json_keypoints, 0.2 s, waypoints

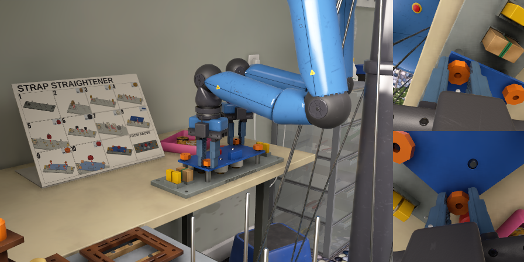R 315 -69 56, 0 0 -100, 74 67 0, 27. L 295 171 56, 0 0 -100, 100 -2 0, 27. Base. Camera -185 1143 404, 46 -86 -24, -88 -47 0
{"right": {"points": [315.4, -69.7, 176.3, 298.2, -85.1, 56.2, 332.7, -53.6, 56.3]}, "left": {"points": [295.5, 171.4, 175.9, 318.5, 170.4, 55.8, 271.8, 171.4, 56.0]}, "base": [0.0, 0.0, 0.000]}

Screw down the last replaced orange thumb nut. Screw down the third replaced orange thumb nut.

{"right": {"points": [314.5, -70.1, 176.1, 305.6, -74.0, 56.0, 323.7, -65.6, 56.1]}, "left": {"points": [295.9, 171.3, 175.8, 304.9, 167.7, 55.8, 286.0, 174.1, 55.8]}, "base": [0.1, 0.0, 0.000]}
